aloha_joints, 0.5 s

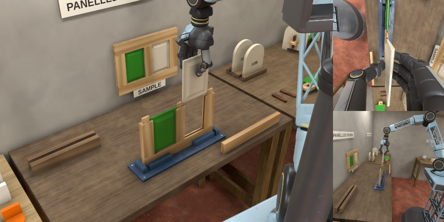R joints 46 29 47 96 -23 61 -1, 723 -134 1210, 7 1 -100, 99 14 7, 10, tips 0 -19 176, 30 15 178, 0 15 178, -30 15 178. Torso joints 582. Base. Camera -252 526 1814, 73 -40 -56, -49 -87 -1
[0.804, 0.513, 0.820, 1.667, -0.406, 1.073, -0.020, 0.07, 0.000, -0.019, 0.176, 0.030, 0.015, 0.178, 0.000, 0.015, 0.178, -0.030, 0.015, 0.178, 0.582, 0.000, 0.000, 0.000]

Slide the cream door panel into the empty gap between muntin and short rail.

[0.797, 0.525, 0.807, 1.689, -0.417, 1.039, -0.011, 0.00, 0.000, 0.004, 0.165, 0.030, 0.002, 0.174, 0.000, 0.002, 0.173, -0.030, 0.003, 0.173, 0.582, 0.000, 0.000, 0.000]
